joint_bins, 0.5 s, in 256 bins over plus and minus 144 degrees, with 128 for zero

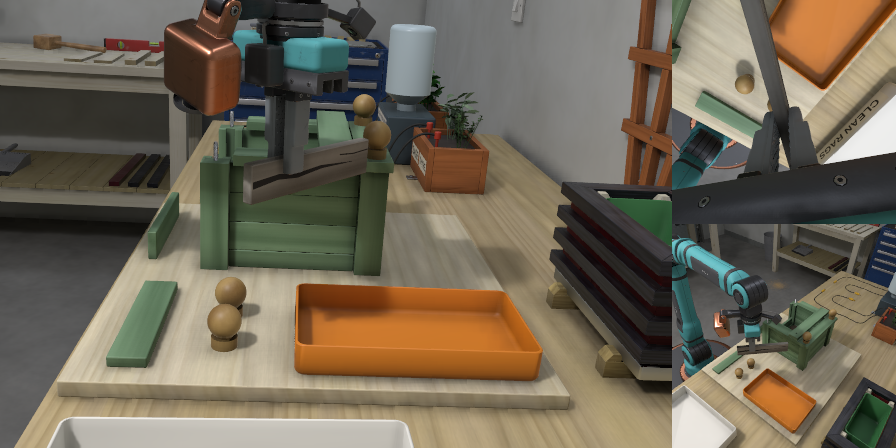R joints 11 -7 96 0 91 124, 574 -96 219, 0 0 -100, 71 -71 0, 11. Camera 542 -795 396, 12 94 -33, 99 -10 6

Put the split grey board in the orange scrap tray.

128 133 128 128 123 144 0
